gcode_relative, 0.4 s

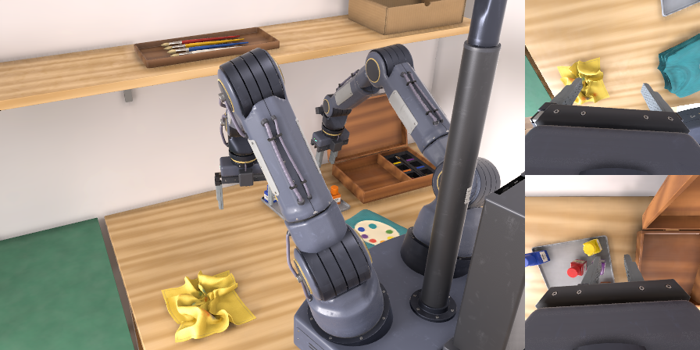R 629 -351 97, 23 -5 -97, -18 -98 0, 42. L 447 104 232, 6 -4 -100, -53 -85 0, 110. Base. Camera -443 748 962, 68 -53 -51, -63 -78 -2

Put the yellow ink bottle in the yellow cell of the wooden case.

T1 G91 G1 X16.2 Y36.7 Z-0.8 A-0.2 B-0.6 C0.9 S41.8
